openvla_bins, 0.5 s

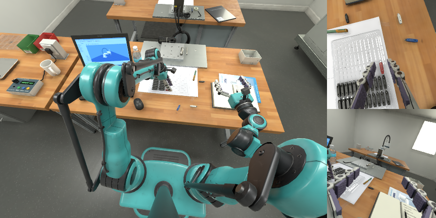R 330 -153 639, -13 -84 53, 99 -15 1, 116. L 45 -154 847, 39 47 79, -11 88 -47, 36. Camera 1499, 0 -47 -88

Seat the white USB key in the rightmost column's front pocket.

128 128 128 128 128 128 255 195 174 107 125 159 111 87
